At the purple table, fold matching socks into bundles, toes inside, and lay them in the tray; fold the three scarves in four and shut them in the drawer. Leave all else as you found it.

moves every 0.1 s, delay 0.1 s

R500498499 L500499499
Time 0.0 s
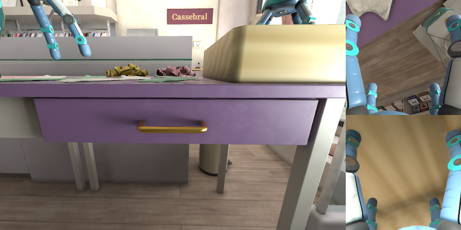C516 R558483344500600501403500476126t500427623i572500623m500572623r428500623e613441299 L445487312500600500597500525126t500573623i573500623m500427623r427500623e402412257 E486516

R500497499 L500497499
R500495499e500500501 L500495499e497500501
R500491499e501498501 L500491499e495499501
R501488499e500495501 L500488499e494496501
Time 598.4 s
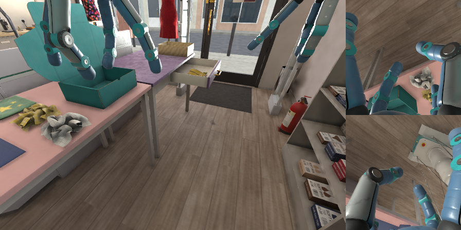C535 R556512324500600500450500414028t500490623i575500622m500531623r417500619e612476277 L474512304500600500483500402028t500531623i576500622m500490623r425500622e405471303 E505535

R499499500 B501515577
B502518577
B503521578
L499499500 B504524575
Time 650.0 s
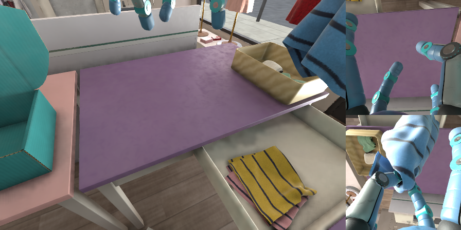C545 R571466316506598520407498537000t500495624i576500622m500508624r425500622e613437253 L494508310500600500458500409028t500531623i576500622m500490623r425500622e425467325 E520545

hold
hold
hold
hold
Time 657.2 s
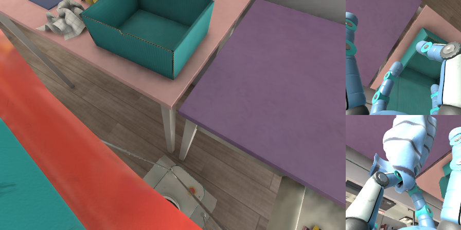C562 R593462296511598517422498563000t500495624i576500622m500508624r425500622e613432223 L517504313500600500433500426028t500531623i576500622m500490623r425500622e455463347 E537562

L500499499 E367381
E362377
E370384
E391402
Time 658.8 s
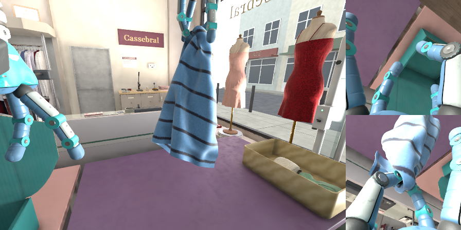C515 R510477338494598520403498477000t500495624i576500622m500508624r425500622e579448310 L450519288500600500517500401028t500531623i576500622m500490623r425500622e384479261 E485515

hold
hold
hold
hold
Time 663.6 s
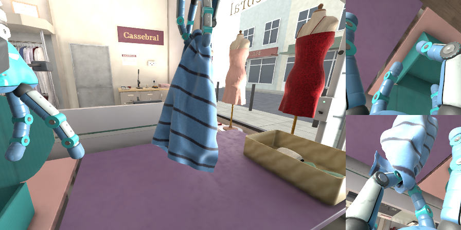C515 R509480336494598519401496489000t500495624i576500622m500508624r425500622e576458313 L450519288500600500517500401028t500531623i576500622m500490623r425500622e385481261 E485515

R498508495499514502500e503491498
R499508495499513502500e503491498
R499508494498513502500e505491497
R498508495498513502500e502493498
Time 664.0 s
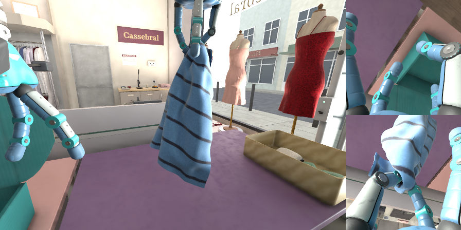C515 R508484335495598518401493510000t500495624i576500622m500508624r425500622e578454312 L450519288500600500517500401028t500531623i576500622m500490623r425500622e385481261 E485515

R498508495499513502500e499499500
R498507494499513502500e499503501
R499508494498513502500e499503501
R499508495498513502500
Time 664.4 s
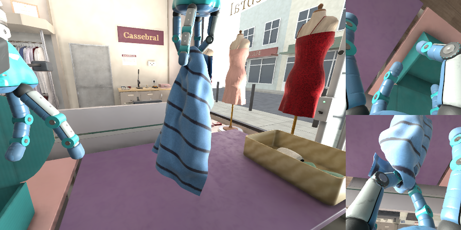C515 R507488333496599517405491530000t500495624i576500622m500508624r425500622e579453312 L450519288500600500517500401028t500531623i576500622m500490623r425500622e385481261 E485515

R498508495499513501500
R498508495499513501500
R498508495499513502500
R499508495499514502500
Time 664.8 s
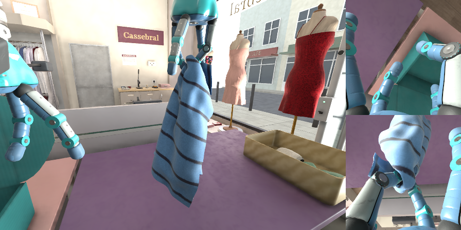C515 R507492331497599515413490549000t500495624i576500622m500508624r425500622e578454312 L450519288500600500517500401028t500531623i576500622m500490623r425500622e385481261 E485515

R499508495498514502500
R498508495498513502500
R498508494499513502500
R498508494499513502500
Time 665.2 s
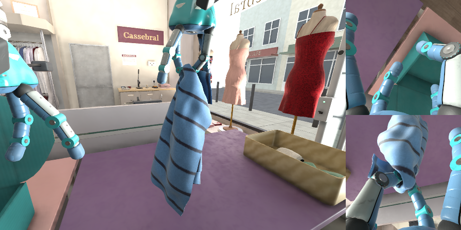C515 R506496329497599513426489566000t500495624i576500622m500508624r425500622e578457313 L450519288500600500517500401028t500531623i576500622m500490623r425500622e385481261 E485515

R498508495499513502500
R498508495499513502500
R498507495498513502500
R499507495498513501500
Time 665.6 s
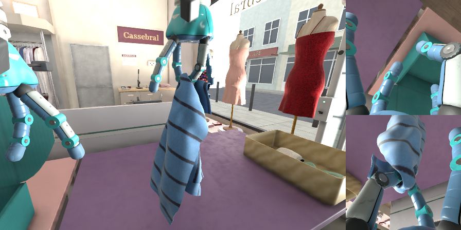C515 R505501327496599512441488580000t500495624i576500622m500508624r425500622e578459313 L450519288500600500517500401028t500531623i576500622m500490623r425500622e385481261 E485515

R499508495499514501500
R498508495499514502500
R498508494499513502500
R499508494499513502500
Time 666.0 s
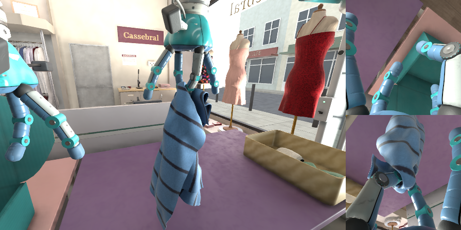C515 R504505325496599511459489591000t500495624i576500622m500508624r425500622e577461313 L450519288500600500517500401028t500531623i576500622m500490623r425500622e385481261 E485515

R499508495498513502500
R499506496498511501500
R499503497500506501500
hold
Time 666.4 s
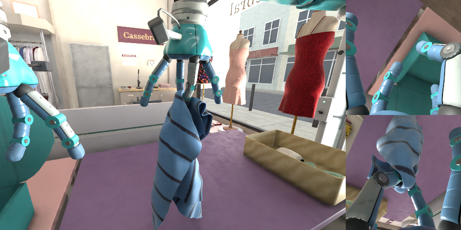C515 R503508323496600509476490597000t500495624i576500622m500508624r425500622e577463314 L450519288500600500517500401028t500531623i576500622m500490623r425500622e385481261 E485515

R501498499500500500500
hold
hold
E500504
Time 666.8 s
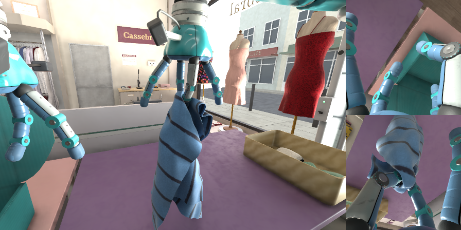C515 R503508323496599509476490597000t500495624i576500622m500508624r425500622e577463314 L450519288500600500517500401028t500531623i576500622m500490623r425500622e385481261 E485515

E502524
E505554
R500499499 E509584
E510598
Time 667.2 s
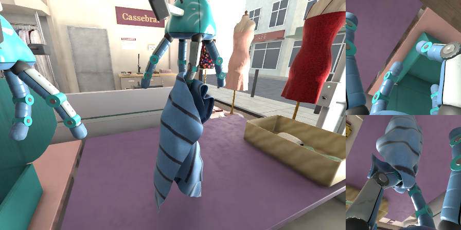C523 R504505324496599509477490597000t500495624i576500622m500508624r425500622e578460314 L451516290500600500516500401028t500531623i576500622m500490623r425500622e385478263 E486523

E509591
E506563
hold
hold
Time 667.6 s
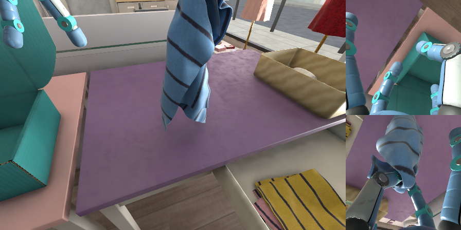C544 R508498328496599509481490598000t500495624i576500622m500508624r425500622e581453315 L453509295500600500513500401028t500531623i576500622m500490623r425500622e387470271 E488543

hold
hold
hold
hold
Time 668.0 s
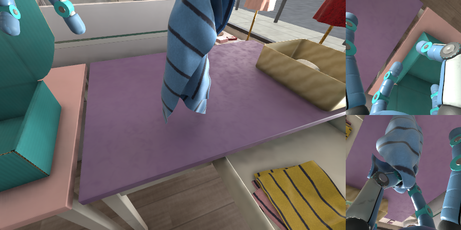C545 R508498328496599509481490598000t500495624i576500622m500508624r425500622e581452315 L453508296500600500512500401028t500531623i576500622m500490623r425500622e387470272 E488545

hold
hold
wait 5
R497505506501500500500
R494511513502500501500
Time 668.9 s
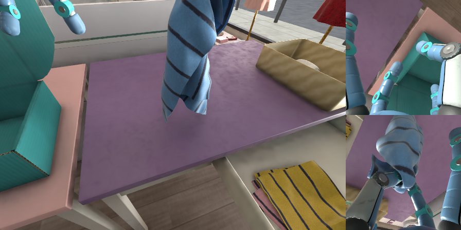C545 R508498329496599510481490598000t500495624i576500622m500508624r425500622e581452315 L453508296500600500512500401028t500531623i576500622m500490623r425500622e387470272 E488545

R493514516503500501500
R494514516503500501500
R493514515502500501500
R493513514503500502500
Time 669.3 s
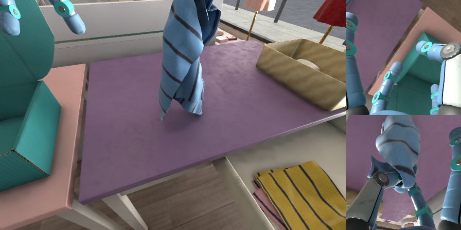C545 R505505336495599513481486597000t500495624i576500622m500508624r425500622e579456316 L453508296500600500512500401028t500531623i576500622m500490623r425500622e387470272 E488545

R493514515503500502500
R494514515503500501500e494506501
R494514515504500501500e493504501
R493513515505500502500
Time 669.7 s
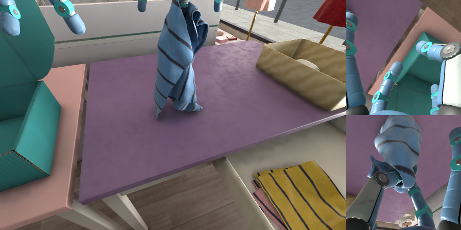C545 R502511343493598517481482597000t500495624i576500622m500509624r425500622e576460316 L453508296500600500512500401028t500531623i576500622m500490623r425500622e387470272 E488545

R493514514505500502500
R494514514504500502500
R494514515504500502500
R493514515504500502500
